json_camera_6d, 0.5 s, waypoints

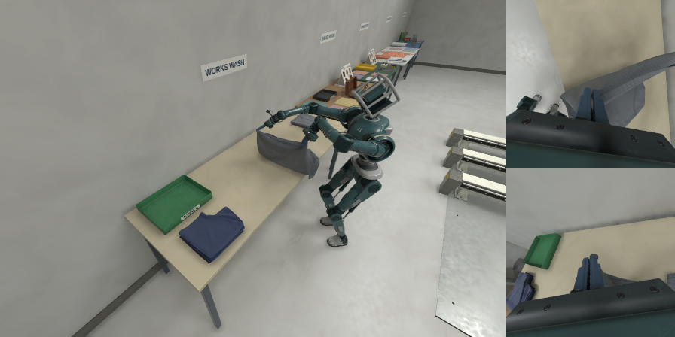R 48 -321 1712, -83 45 33, 21 -31 93, 2. L 354 -175 1510, -41 65 64, -38 -76 53, 4. Base. Camera 1110, -2 -78 -62
{"right": {"position": [0.048, -0.321, 1.712], "rotation": [-0.525, -0.836, -0.160, 0.207, -0.307, 0.929], "gripper": 0.002}, "left": {"position": [0.354, -0.175, 1.510], "rotation": [-0.830, 0.033, -0.557, -0.383, -0.760, 0.526], "gripper": 0.004}, "base": [0.000, 0.000, 0.000]}

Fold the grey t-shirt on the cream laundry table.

{"right": {"position": [0.049, -0.283, 1.743], "rotation": [-0.525, -0.836, -0.160, 0.207, -0.308, 0.929], "gripper": 0.001}, "left": {"position": [0.354, -0.136, 1.541], "rotation": [-0.830, 0.033, -0.557, -0.383, -0.760, 0.526], "gripper": 0.006}, "base": [0.000, 0.000, 0.000]}
